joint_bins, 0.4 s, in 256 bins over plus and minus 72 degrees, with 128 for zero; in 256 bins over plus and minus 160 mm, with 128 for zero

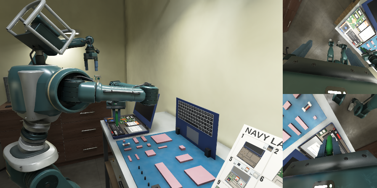R joints 81 40 -87 120 -97 91 -139, 371 -121 119, 1 0 -100, -63 78 0, 17. L joints 142 37 -124 80 -52 99 -146, 472 250 406, 0 0 -100, 0 -100 0, 110. Torso joints 407. Base. Camera -288 -838 490, 76 61 -21, 62 -78 -1

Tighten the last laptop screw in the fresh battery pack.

126 128 128 128 126 127 126 1 128 128 128 128 128 128 128 255 128 128 128 128
